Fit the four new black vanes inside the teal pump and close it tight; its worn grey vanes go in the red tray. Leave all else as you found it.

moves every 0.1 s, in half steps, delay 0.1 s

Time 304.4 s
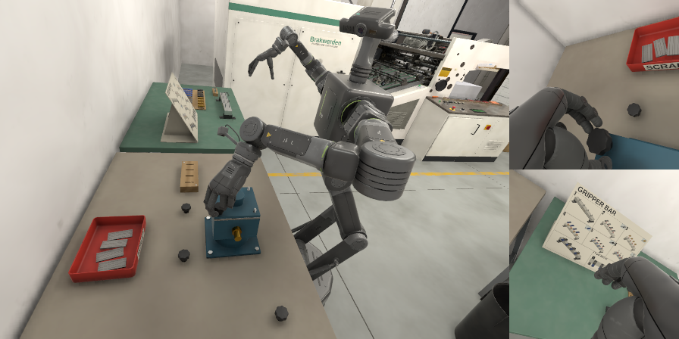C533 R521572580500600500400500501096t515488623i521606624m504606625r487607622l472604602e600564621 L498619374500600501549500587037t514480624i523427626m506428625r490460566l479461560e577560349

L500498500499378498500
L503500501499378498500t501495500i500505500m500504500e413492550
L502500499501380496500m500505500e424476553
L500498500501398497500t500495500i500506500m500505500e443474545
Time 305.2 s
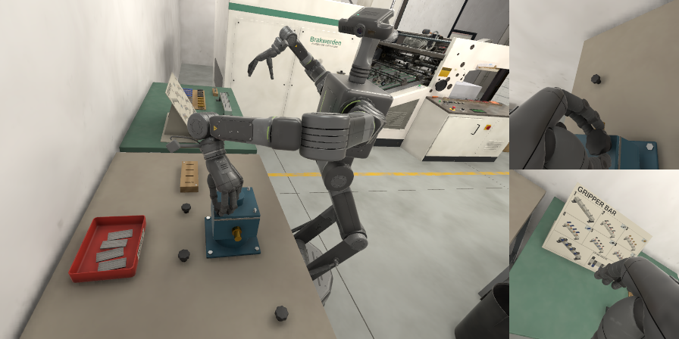C533 R521573580500600500400500501096t515488623i521606624m504606625r487607622l472604602e599564621 L498619374500600500432500574028t515476625i524433626m507433626r490460566l479461560e550553364

Lt502478494i499510497m499509496
Lt502480494r500500497l501500497
L502498499500518500500i498511497m500510496r500500497
L502498499500562500500l501499498
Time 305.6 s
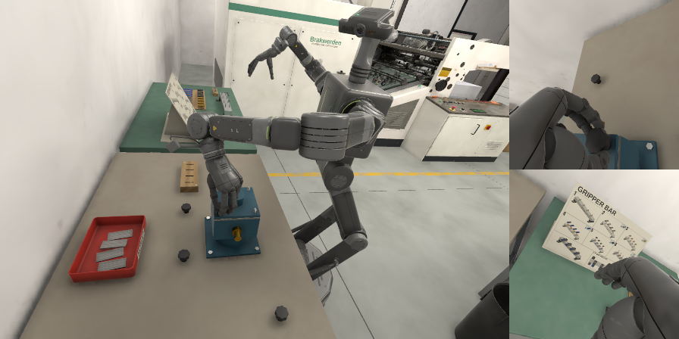C533 R521573580500600500400500501096t515488623i521606624m504606625r487607622l472604602e599564621 L498619374500600500433500575024t515473624i524434625m506434625r491460562l479461556e549553364

L502498499500598500500r499500497l500500498e550490465
L502498499500612500500
L502498499500614500500t501480494m500510497r500499497l500500498
L501498497500614500500e588516453
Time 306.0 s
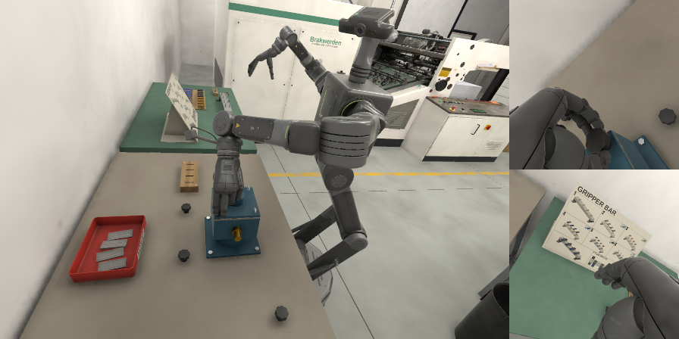C533 R521573580500600500400500501096t515488623i521606624m504606625r487607622l472604602e599564621 L498619374500600500498500600024t516473624i524434625m506434625r490460559l479461554e558552358

L502498499500614500500
L502498499500614500500t500480494r499499498l500499499
L502500499502612499500
L502500499500604500500
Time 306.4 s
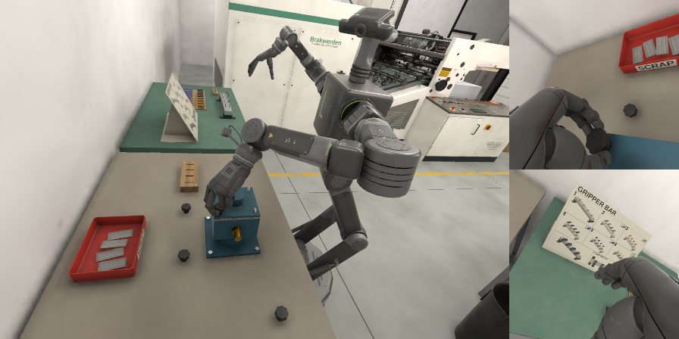C533 R521573579500600500400500501096t515488623i521606624m504606625r487607622l472604602e599564621 L498619374501600500574500567024t516473624i524434625m506434625r490459557l479460552e579558348

L500498500501596502500r500498499l500499499
L500498500503588501500
L500498500502582499500
L500500500502578499500
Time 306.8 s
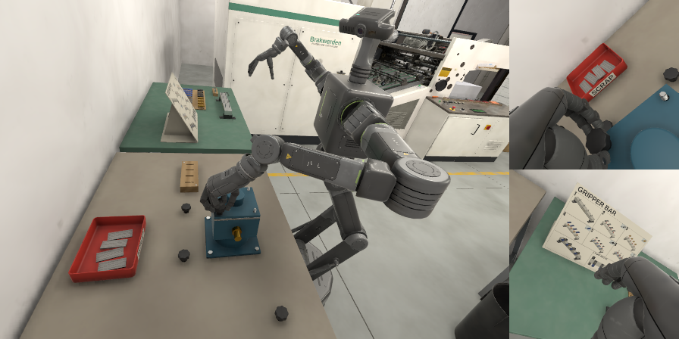C533 R521572579500600500400500501096t515488623i521606624m504606625r487607622l472604602e599564621 L498619374500600499600500503024t515473624i524434625m506434625r490457556l478459551e594566345

L500500500502578499500
L500498500502578499500
L500498500500580500500
L500498500500584500500
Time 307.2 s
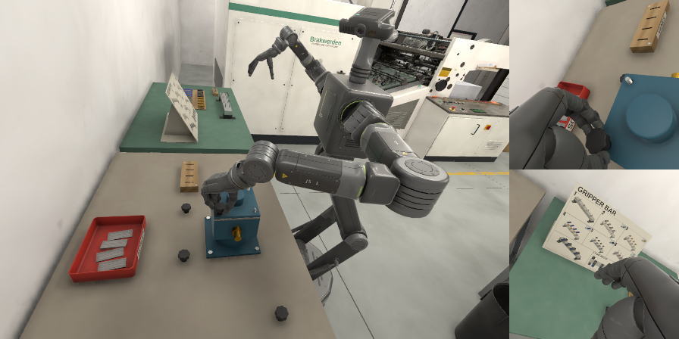C533 R521573579500600500400500501096t515488623i521606624m504606625r487607622l472604602e599564621 L498619374500600500585500448024t515473624i524434625m506434625r490457556l478459551e594566345

L500500500500590500500
L500500500500598500500
L500498500500608500500
L500500500500614500500e392484538
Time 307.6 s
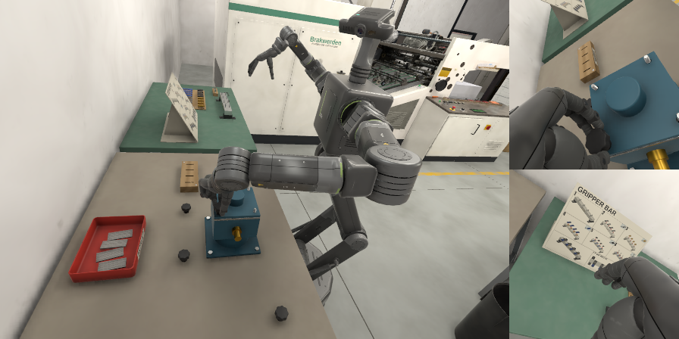C533 R521573580500600500400500501096t515488623i521606624m504606625r487607622l472604602e599564621 L498619374500600500532500405024t515473624i524434625m506434625r490457556l478459551e581562348

L500500500500614500500
L500498500498614501500e403488551
L501500502498614501500t500481494e412484555
L501498502497588499500t500491498i499505499m500505498
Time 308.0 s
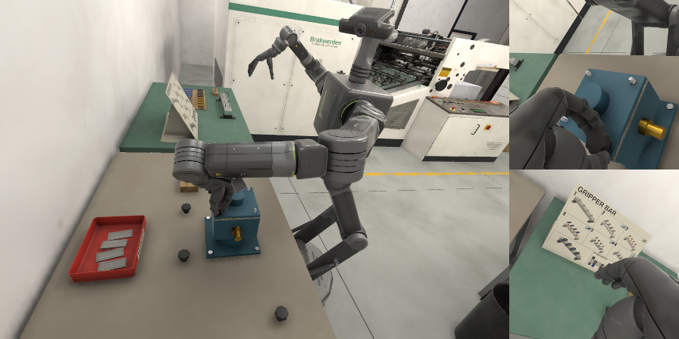C533 R521572579500600500400500501096t515488623i521606624m504606625r487607622l472604602e599564621 L498619374499600501450500413024t515473624i524434625m506434625r490457556l478459551e559559357

L502498499497548499500t500499500i500499500m500499500
L502498499t500501500
L502498499498496501500t499501500i500498500m500498500
L502500499500462500500t499501500i500498500m500498500
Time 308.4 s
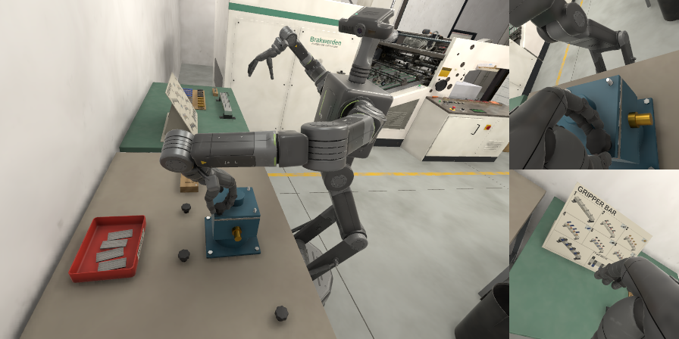C533 R521573580500600500400500501096t515488623i521606624m504606625r487607622l472604602e599564621 L498619374500600500426500433028t516475624i524433625m506433625r490457556l478459551e551558362

L502500499500416500500t499502500i500497500m500496500e553502462
L503500497500388500500t499504500i500496500m500496500r500501502l501502502
L503498497500380500500t500503500m500497500r500502506l501502505
L504498499500380500500r500501504l501502505e610510451
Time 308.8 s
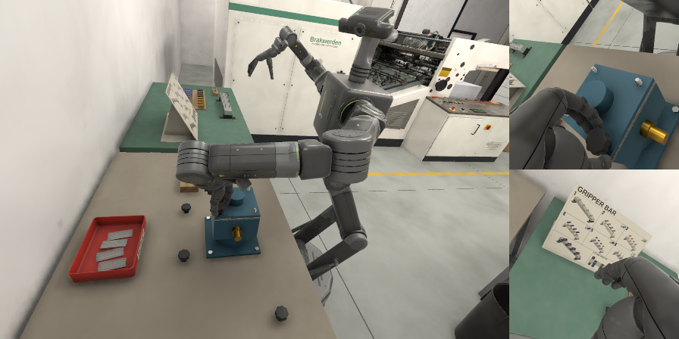C533 R521573580500600500400500501096t515488623i521606624m504606625r487607622l472604602e599564621 L497619374500600500469500405034t515478625i524429625m506429625r490457556l478459551e561559356

L503496501499378503500r500503504
L501496502501388502500r500502504l500500502
L499496503501402502500l500500502
L499498503501412502500t500497500i500502500m500502500r500499504l500500503
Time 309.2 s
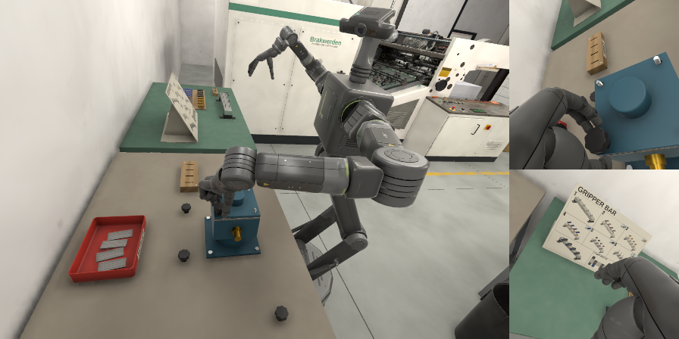C533 R522572579500600500400500501096t515488623i521606624m504606625r487607622l472604602e599564621 L498619374501600500560499420037t515479625i524428625m506428625r490461563l479461557e583562347

L499498503501416502500t500494500i500505500m500505500r500499502
L499498503501418502500i500505500m500505500
L499498503501420502500t500495500i500505500m500505500
L498498501501446502500t500495500i500501500m500501500
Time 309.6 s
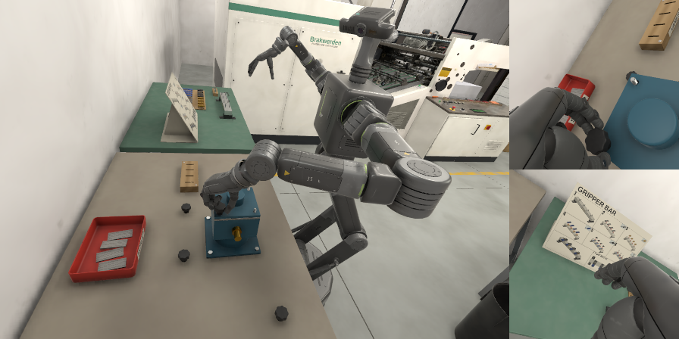C533 R521572580500600500400500501096t515488623i521606624m504606625r487607622l472604602e599564621 L498619374500600500595500470028t515474625i524432626m506431626r490460566l479461559e595566345

L497498499500478500500t501494498i499503499m500504498
Lt502486496i499506498m500508497r500500497l500499498
Lt503482494i499509497m499510496l501500497
Lt502484495i499507498m499508497r500500497l501499497
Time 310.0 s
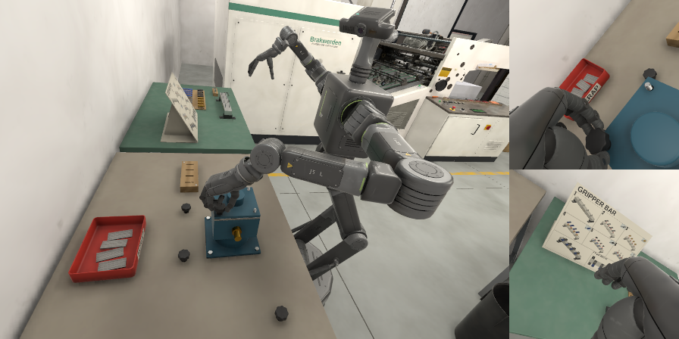C533 R521573580500600500400500501096t515488623i521606624m504606625r487607622l472604602e599564621 L498619374500600500599500486025t515473624i524433625m507433625r490460564l478461558e596566345

L499498498500526500500t503477493i498510497m499511496r500500497l501499498
L499500498500558500500t503474491i498512497m500513495r500500497l500500498
L500500500500576500500t502471489i498515496m500514494r500500497l500500498
L500500500500582500500t500473490i498514496m500513495r500500497l500500498
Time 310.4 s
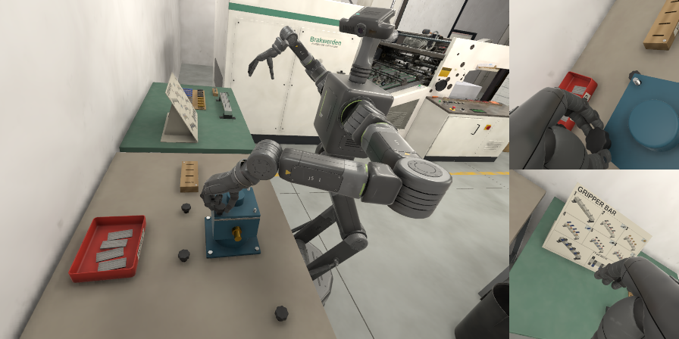C533 R521572580500600500400500501096t515488623i521606624m504606625r487607622l472604602e599564621 L498619374500600500592500460024t517472624i524433625m506433625r490460561l479460555e595566345

L498500501500584500500t499478493i499512497m500511496l500499498
L498500501500590500500t499476491i499513496r500499498l500499498
L500500500500600500500t500473490i498515496m500513495l500499498e416476520
L501500502500604500500t500470488i498516495m500515494r500499498
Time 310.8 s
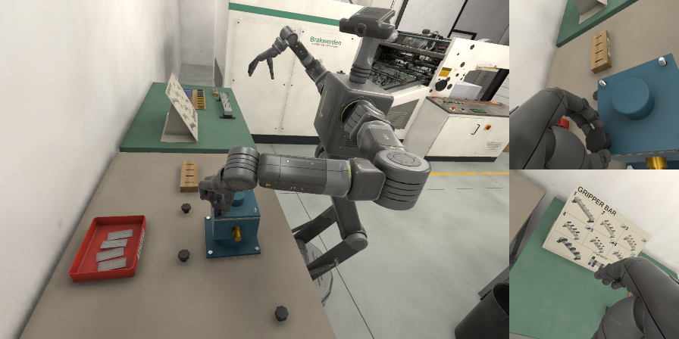C533 R521572579500600500400500501096t515488623i521606624m504606625r487607622l472604602e599564621 L498619374500600500549500413024t517472624i524433625m506433625r490459558l478459552e585563347

L501500502498600501500t500468486i498517494m500516493r499499499l500499499
L501500502500592500500i498517494r499499499
L503500503500582500500t496468486m500514494r499498499e425490536
L505500503498572501500
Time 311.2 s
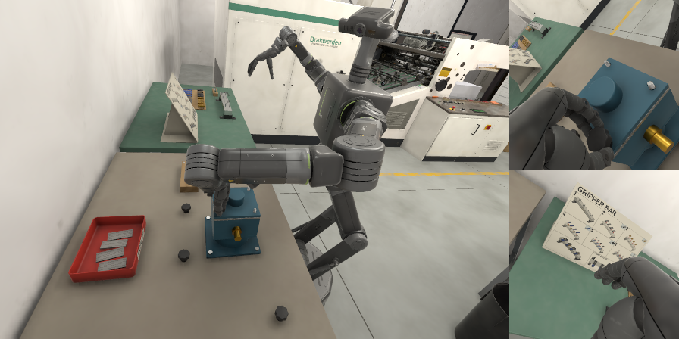C533 R521573579500600500400500501096t515488623i521606624m504606625r487607622l472604602e599564621 L497619374500600501480501402022t522471624i524433625m505436624r490458556l478458551e566560353

L504498501498564501500t491469487m500512495
L506498500497554499500
L506498500497546499500t488469487m501511495
L504498499500532500500t486469486
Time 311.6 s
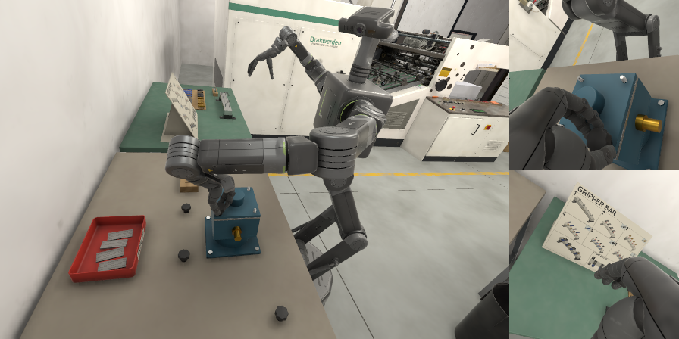C533 R521573580500600500400500501096t515488623i521606624m504606625r487607622l472604602e600564621 L497619374500600501442500419020t525471624i524433625m504437624r489457556l478458551e555559359

hold
L506498498498506501500t484469486
hold
Lt486470487i498516495
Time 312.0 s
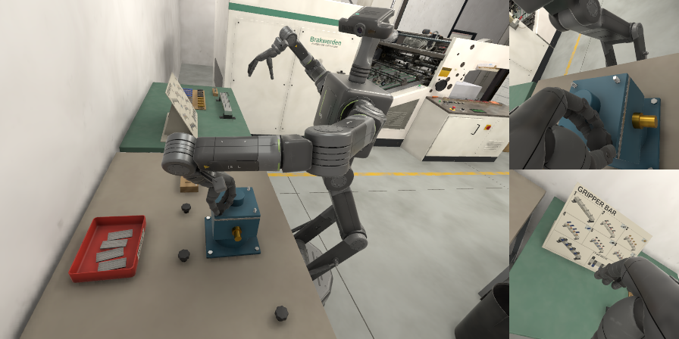C533 R521573580500600500400500501096t515488623i521606624m504606625r487607622l472604602e600564621 L497619374500600501434500425020t525470623i524433625m504437624r489457556l478458551e553559361

L504498499498492501500t494486496i499508498m501505498
L504498499498476501500t500501500i500499500m500500501
L504498499500462500500m500499500e526496483
L506500498500452500500t500501500i500498500m500498500
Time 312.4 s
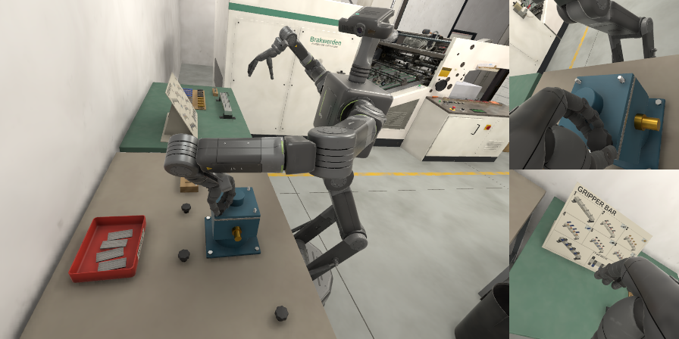C533 R521573580500600500400500501096t515488623i521606624m504606625r487607622l472604602e600564621 L497619374500600500444500417024t525473624i524432625m504436625r489457556l478458551e554560360

L504492499500462500500t500500499i500498500m500498499
L502480499500482500500t500502500i500497500m500497500
L497462503500488500500t495508500i500494500m501492500r500501502l500500502
L492446509498484501500t493503501i500499500m501496501r500502506l501502505
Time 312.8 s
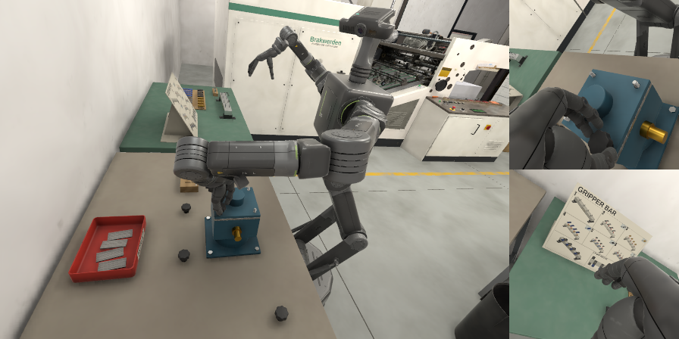C533 R521572579500600500400500501096t515488623i521606624m504606625r487607622l472604602e599564621 L498616374500600501463501407029t525475624i524430625m504432624r489457556l478458551e560559356

L483452520498464501500t493506500i500496500m501494500r500501504l501503505
L472470532500440500500t495504500m501496500r501503504l501502505e526490488
L463486543500418500500t497503500m501497500r501502503l500500503e534494483
L457494549500404500500r500501503l500500502e540498481
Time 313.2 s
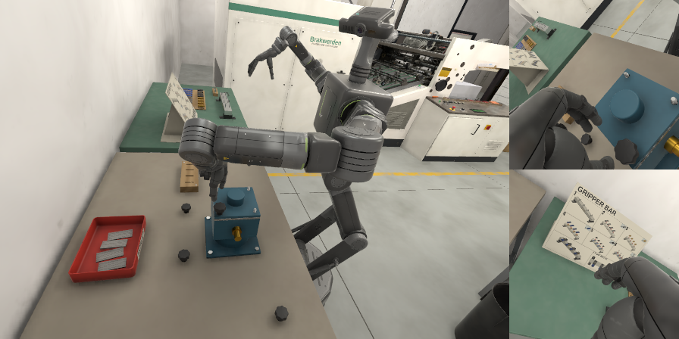C533 R521573580500600500400500501096t515488623i521606624m504606625r487607622l472604602e599564621 L493608379500600500497500400042t517481624i524425625m506425625r490460562l479461557e563556355

L457498551501402502500t499500500l500500502e541496483
L459500549501406502500r500500502e532494488
L460504546501414502500r500500502e517490495
L465516542501424502500r500499501e503486501
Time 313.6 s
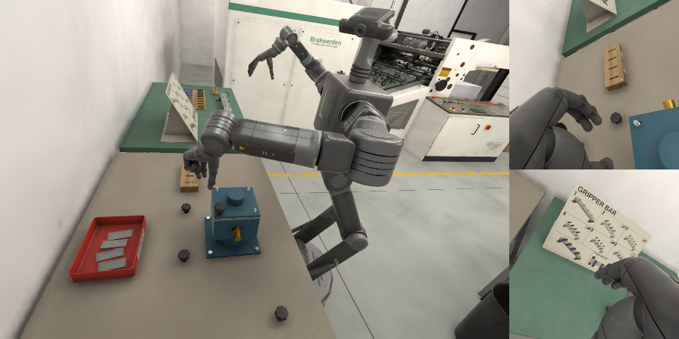C533 R521572579500600500400500501096t515488623i521606624m504606625r487607622l472604602e599564621 L484608390501600499562499422042t516482624i524424625m506425625r490461565l478461559e570555352

L468526537501432502500r500499501
L471530534499436503500
L470540532499436503500e467500515
L471552534500438500500e459520515
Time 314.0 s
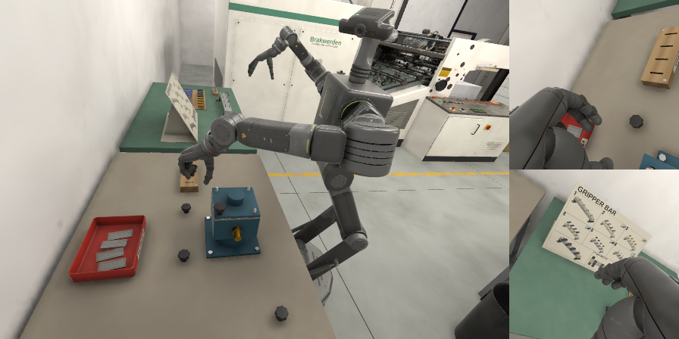C533 R521573580500600500400500501096t515488623i521606624m504606625r487607622l472604602e599564621 L477614398500600499592499462042t516482624i524424625m506425625r490460566l478461560e568552353

L471560534502436499500e445532524
L467568535501430502500e436546531
L464582539499422503500e417558549
L464590539499422503500
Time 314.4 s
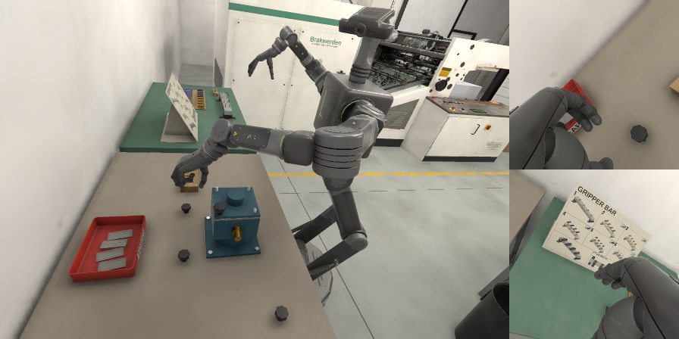C533 R521573580500600500400500501096t515488623i521606624m504606625r487607622l472604602e599564621 L470628405501600500599499511042t516482624i524424625m506425625r490460566l478461560e557558358

L471588534501436502500
L480578523501454502500
L490554509500476500500
L498530501
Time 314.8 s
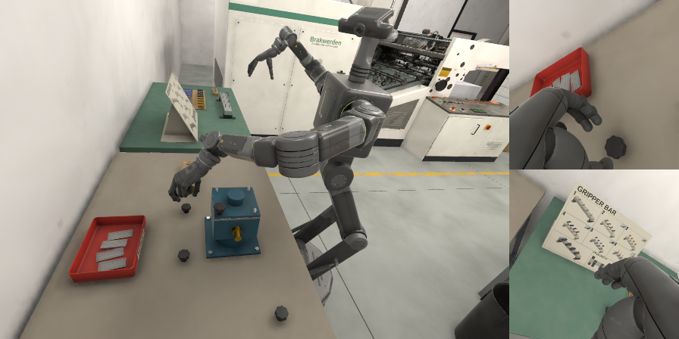C533 R521573580500600500400500501096t515488623i521606624m504606625r487607622l472604602e599564621 L465646412500600500587500550042t516482624i524424625m506425625r490460566l478461560e541569371

L503510497500498500500
hold
L502498499
hold
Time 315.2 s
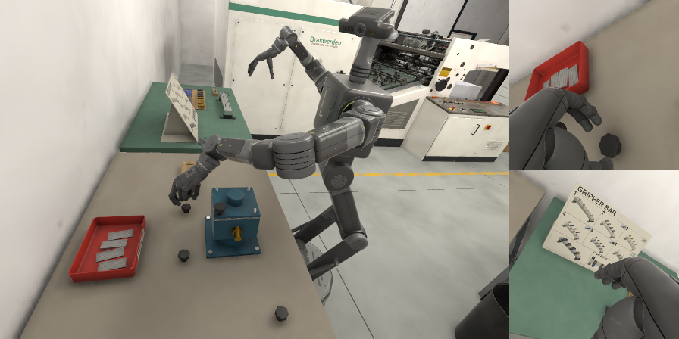C533 R521573580500600500400500501096t515488623i521606624m504606625r487607622l472604602e599564621 L465649412500600500586500552042t516482624i524424625m506425625r490460566l478461560e539572373

L500504500
L499516498e495504506
L501526496e495506506
L501528496499500503500
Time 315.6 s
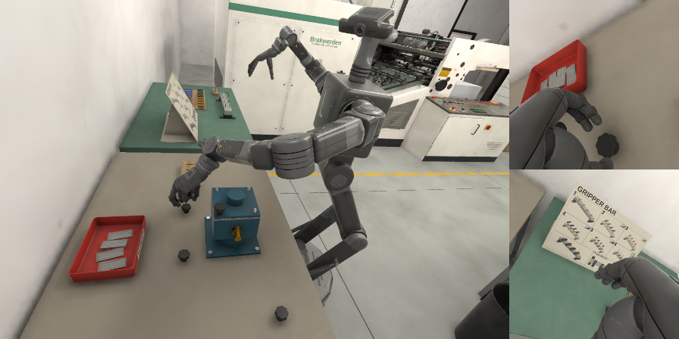C533 R521573580500600500400500501096t515488623i521606624m504606625r487607622l472604602e599564621 L464651412500600500586500552042t516482624i524424625m506425625r490460566l478461560e539572373

L501526497
L501518497
L501512497t499496500i500504500m500504500
hold
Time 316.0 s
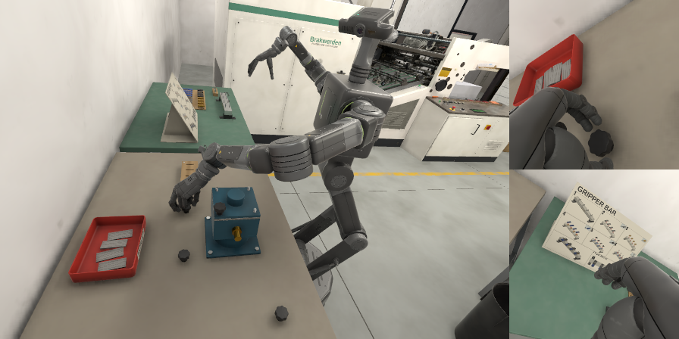C533 R521573580500600500400500501096t515488623i521606624m504606625r487607622l472604602e599564621 L464656411499600499586501552042t515482624i524425625m506425625r490460566l478461560e538574374

Lt500496500i500505500m500504500
L502500499t500497500i500505500m500504500
Lt500497500i500504500m500504500
Lt500497500i500505500m500504500
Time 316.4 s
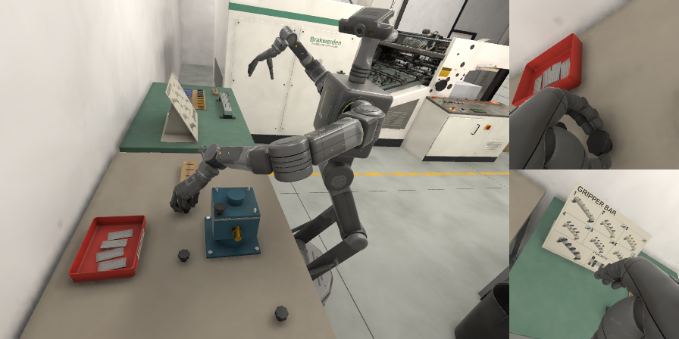C533 R521573580500600500400500501096t515488623i521606624m504606625r487607622l472604602e599564621 L464657412499600499586501552031t515477624i524431625m506431625r490460566l478461560e538575375

L500496500t500497500i500505500m500504500
L500494500t500499500i500505500m500504500
L501490497t500501500i500499500m500505500
L501482497t501493499i499503499m500502499r500500499
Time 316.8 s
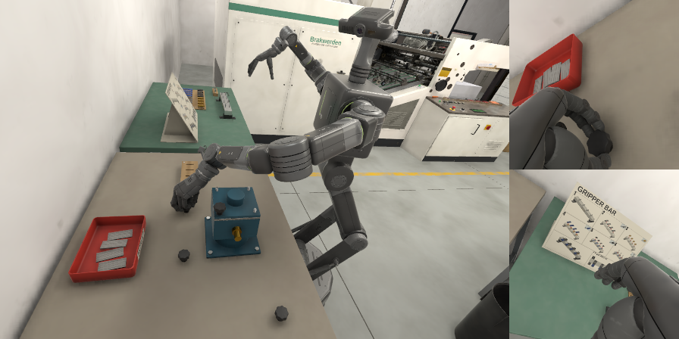C533 R521573580500600500400500501096t515488623i521606624m504606625r487607622l472604602e599564621 L464656412499600499586501552027t515477624i524435626m506435625r490460566l478461560e538575375

L501474497t501483496i499507498m500504498r500500497l501500498
L502472499t501481495i499508498m500505497
L502474499t501485496i499507498r500500497l501500497
L501480497t501485496i499509497m500508497r500500497
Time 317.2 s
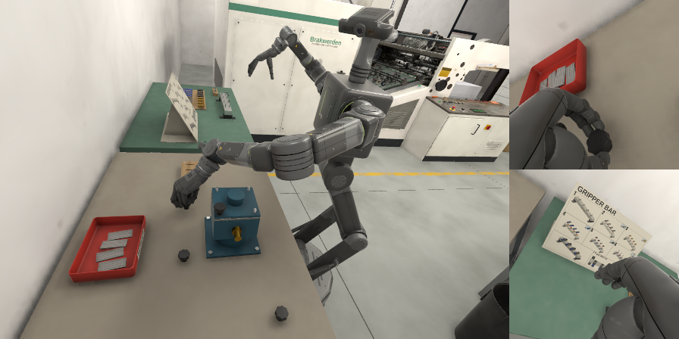C533 R521573580500600500400500501096t515488623i521606624m504606625r487607622l472604602e599564621 L464651412499600500586501552024t515474624i524435625m506434625r490460563l479460558e539573374

L501486497r500500497l501500498
Lt502484496r500500497l500500498
Lr500500497l500500498
Lt502483496i498509498m499508497l500500498
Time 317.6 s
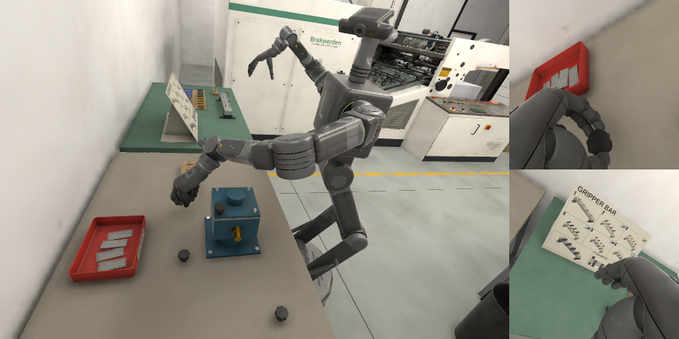C533 R521573580500600500400500501096t515488623i521606624m504606625r487607622l472604602e599564621 L464649412499600499586501552024t515474624i525436625m507435625r490460560l479460555e539572373

Lr500499498l500499498
L500494500t502482495m499509497l500499498
L500484500i498510497r499499498l500499498
L502466499t502481495r499499499e503476495
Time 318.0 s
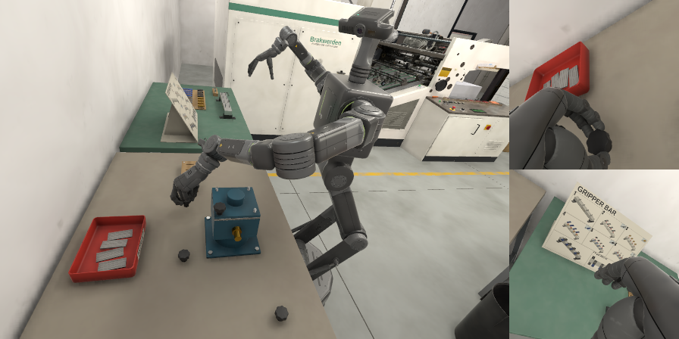C533 R521573580500600500400500501096t515488623i521606624m504606625r487607622l472604602e599564621 L464649412499600499586501552024t515474624i524435625m506435625r491459558l479459552e539572373

L506440498500498500500l500499499
L515418495500492500500r500498499
L537402492502480499500t502480494
L566400490501464497500t502479493i498511496m500510496
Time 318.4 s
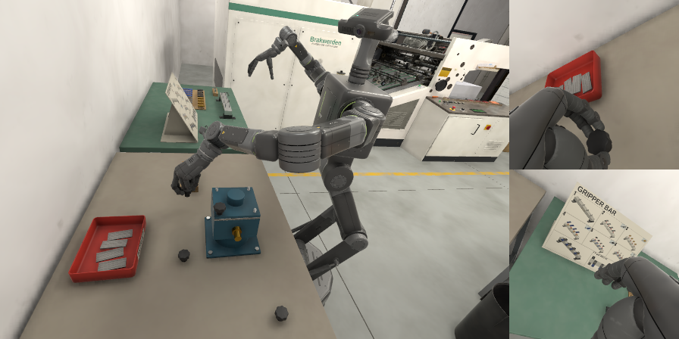C533 R521573580500600500400500501096t515488623i521606624m504606625r487607622l472604602e599564621 L466635411499600500583501555024t515474624i524435625m506435625r490458556l478458551e541566371

L594398487501448497500e525456480
L617408484501436497500t502479494e526456481
L628430481499428498500e522466485
L628456481499428498500e522458489
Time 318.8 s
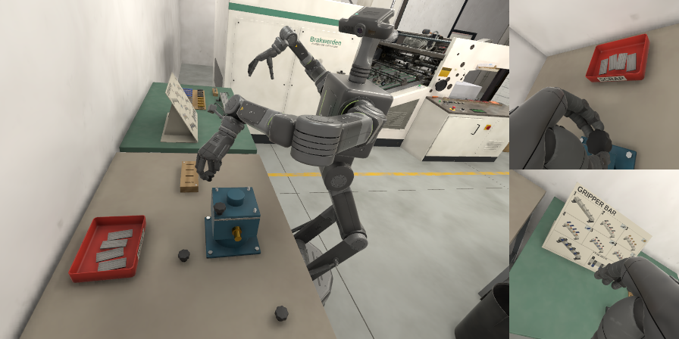C533 R521573580500600500400500501096t515488623i521606624m504606625r487607622l472604602e599564621 L488615409499600501555499584024t515474624i523435625m506435625r490457556l478458551e547557366

L620478481499432498500e522442495
L608492483499438498500e520446498
L584498486499452498500e516460499
L553504490499468496500e509474501
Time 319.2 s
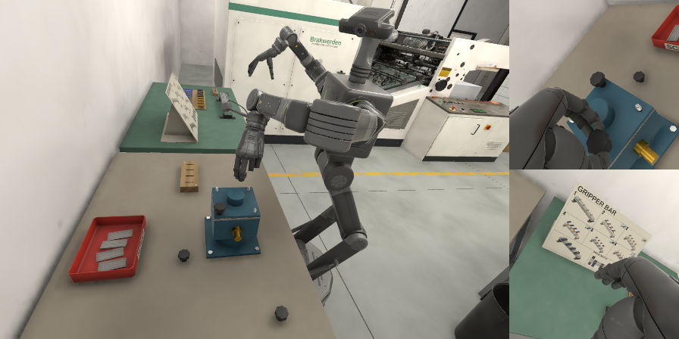C533 R521573580500600500400500501096t515488623i521606624m504606625r487607622l472604602e599564621 L512610405498600501511500599024t515474624i523435625m506435625r490457556l478458551e552547364

L525512494501484496500e503484503
L508514498e497492505
hold
hold
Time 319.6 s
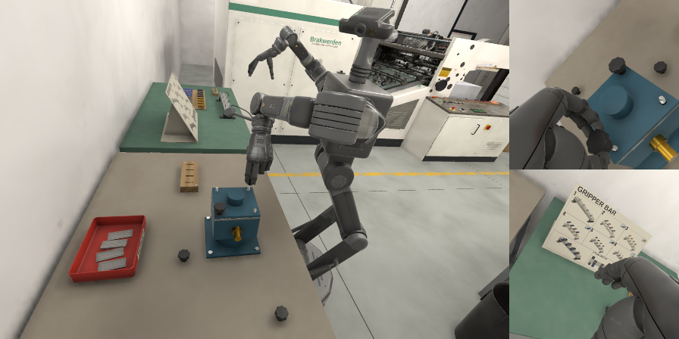C533 R521572580500600500400500501096t515488623i521606624m504606625r487607622l472604602e599564621 L517612404500600500501500600024t515474624i523435625m506435625r490457556l478458551e553543364

hold
hold
L502506499
L499512498498498501500
L499514498
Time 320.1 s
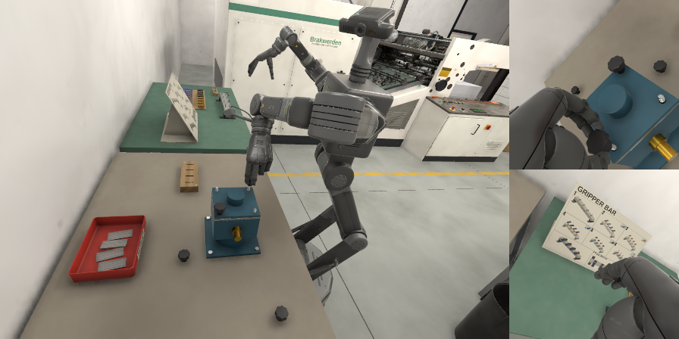C533 R521573580500600500400500501096t515488623i521606624m504606625r487607622l472604602e600564621 L517613404500600500500500600024t515474624i523435625m506435625r490457556l478458551e553543364

L499512498
L499510498
L501510497
L502510499
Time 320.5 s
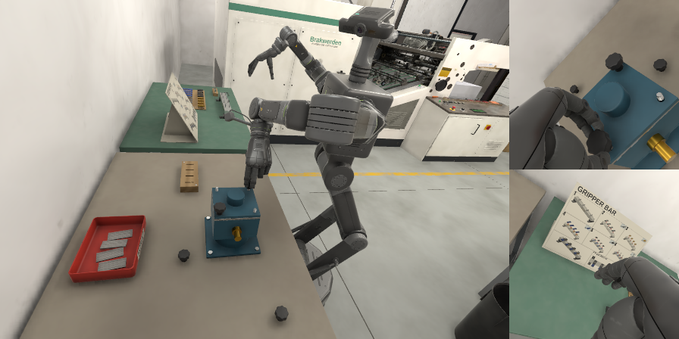C533 R521573580500600500400500501096t515488623i521606624m504606625r487607622l472604602e600564621 L517616404500600500500500600024t515474624i523435625m506435625r490457556l478458551e552544365

L503510501
hold
hold
L502502499502550499500
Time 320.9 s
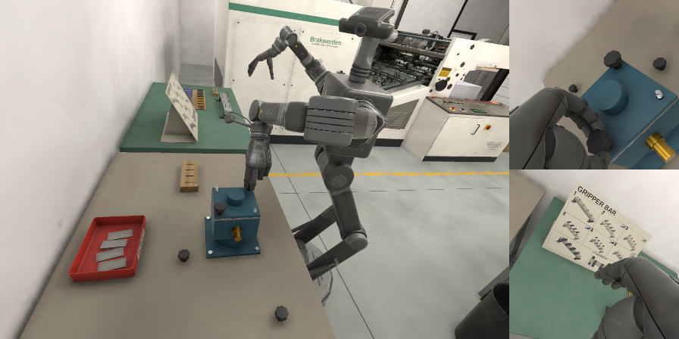C533 R521573580500600500400500501096t515488623i521606624m504606625r487607622l472604602e600564621 L517617404500600499500501600024t515474624i523435625m506435625r490457556l478458551e551545365

L502502499502600499500e563510453
L502502499503620501500
L502502499500618500500e614542430
L502502499500610500500t500479493i499511497
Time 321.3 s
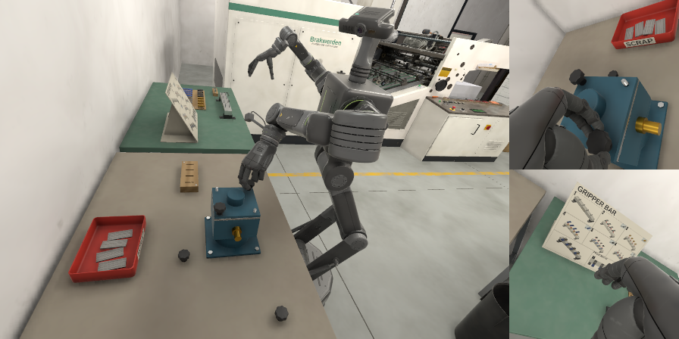C533 R521573580500600500400500501096t515488623i521606624m504606625r487607622l472604602e599564621 L517617404500600501563499578024t516473624i523435625m506435625r490457556l478458551e563548357

L502502499500600500500
L502502499501596502500
L502502499501594502500
L502502499500590500500
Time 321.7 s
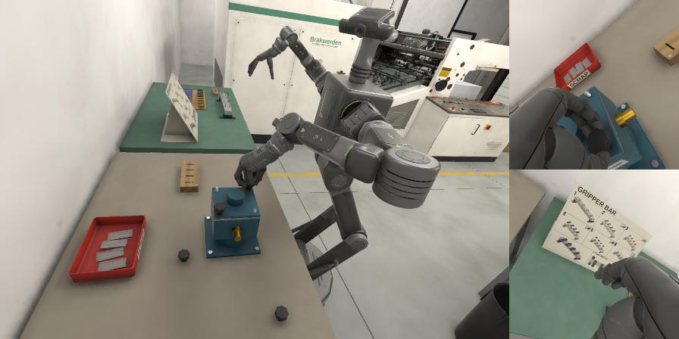C533 R521573580500600500400500501096t515488623i521606624m504606625r487607622l472604602e599564621 L517618405500600500599500515023t515473624i524435625m506435625r490457556l478458551e588562346

L501502497500588500500e553530496
L499502498502584499500
L499502498502582499500
L499502498500584500500
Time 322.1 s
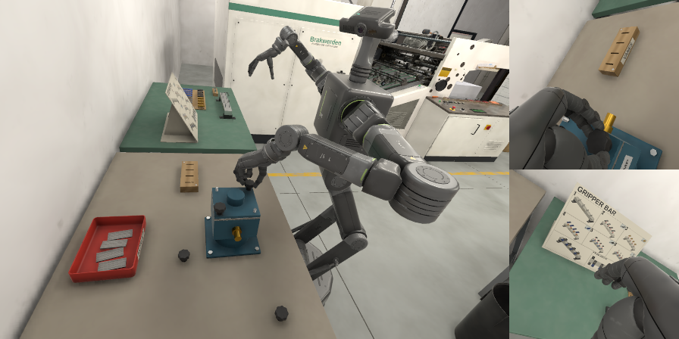C533 R521573580500600500400500501096t515488623i521606624m504606625r487607622l472604602e600564621 L517618405501600500588500453023t515473624i524435625m506435625r490457556l478458551e600569345

L499502498500586500500
L499502498500588500500
L499502498500596500500
L499502498500606500500
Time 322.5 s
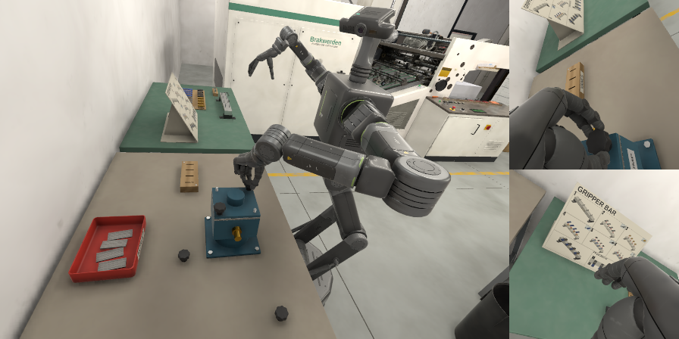C533 R522573580500600500400500501096t515488623i521606624m504606625r487607622l472604602e600564621 L517618404500600500542500409023t515473624i524435625m506435625r490457556l478458551e594565345

L499502498499614498500
L499502498499618498500
L499502498500620500500e392468542
L499502498500622500500
